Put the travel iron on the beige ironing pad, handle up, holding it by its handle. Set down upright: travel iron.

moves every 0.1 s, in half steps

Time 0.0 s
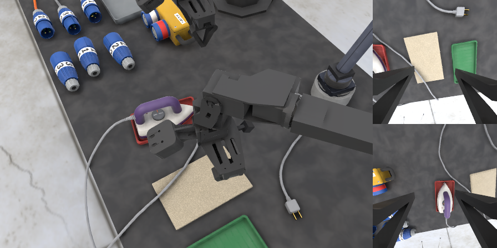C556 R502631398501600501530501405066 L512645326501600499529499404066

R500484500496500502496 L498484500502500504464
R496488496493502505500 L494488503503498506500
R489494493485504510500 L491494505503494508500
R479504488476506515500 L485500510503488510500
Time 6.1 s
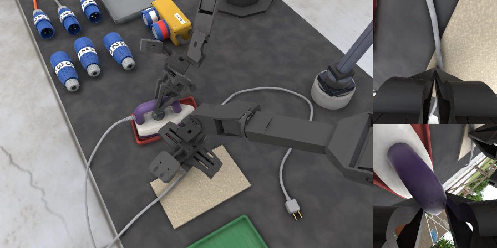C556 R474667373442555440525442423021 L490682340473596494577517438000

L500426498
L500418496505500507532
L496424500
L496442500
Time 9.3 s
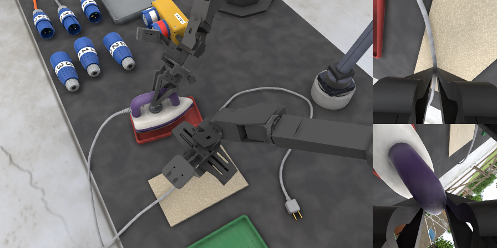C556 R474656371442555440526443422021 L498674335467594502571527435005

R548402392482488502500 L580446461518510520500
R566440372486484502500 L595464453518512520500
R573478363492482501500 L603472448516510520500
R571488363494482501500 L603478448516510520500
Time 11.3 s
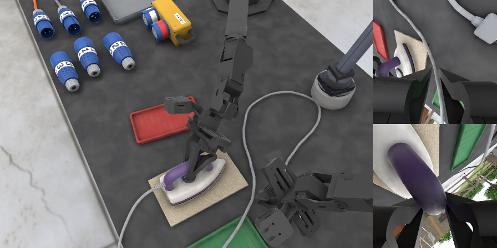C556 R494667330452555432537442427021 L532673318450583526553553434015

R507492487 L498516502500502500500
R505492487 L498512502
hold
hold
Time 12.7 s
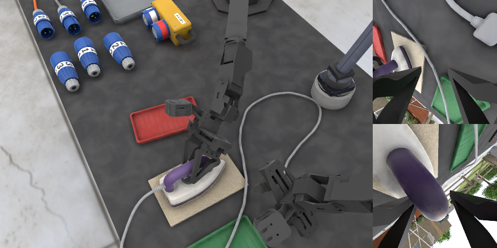C556 R494668329452554431537441428048 L532675318451583526553553433044

R506410499 L500462498
R509396505 L507452495
R514380517 L517448492
R517376526492498501512 L525446487500500502500
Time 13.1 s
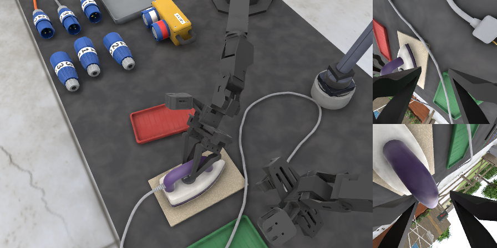C556 R495662330452553430537441429048 L533670317449582527552554434044

R522372532 L528446485
R526368535 L532446482
R529366539 L534448480
R533366543 L534450478
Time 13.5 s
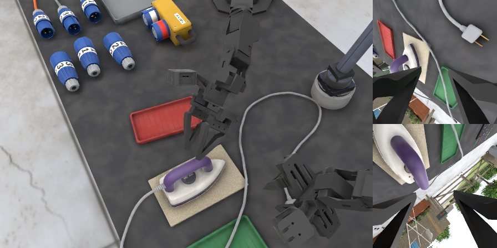C556 R498650336452553430537441429060 L538662315449582527552554434044

R533364545 L534452476
R531364547 L535454474
R527378541 L535454474
R520396532 L535456474
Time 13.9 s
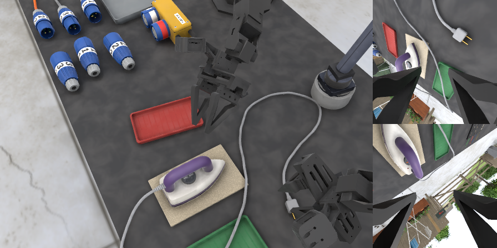C556 R502636342452553430538441429060 L543656311449582527552554434044

R512422521 L534458478
L530464480
L521474488
hold
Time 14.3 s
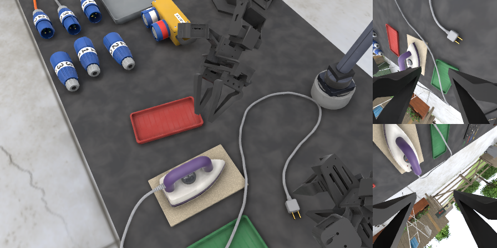C556 R503632344452553430537440429060 L548650308449582527552554434044

hold
hold
hold
hold
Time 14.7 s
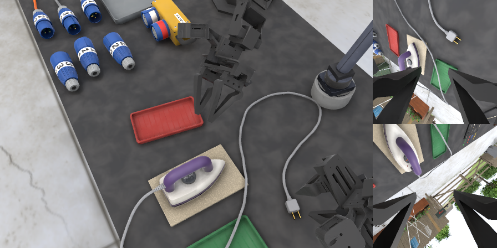C556 R503632344452553430537440429060 L549650307449582527552554434044

hold
hold
hold
hold
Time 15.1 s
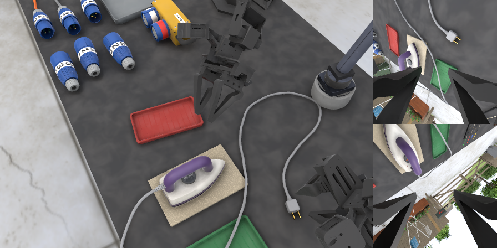C556 R503632344452553430537440429060 L549650307449582527552554434044

done
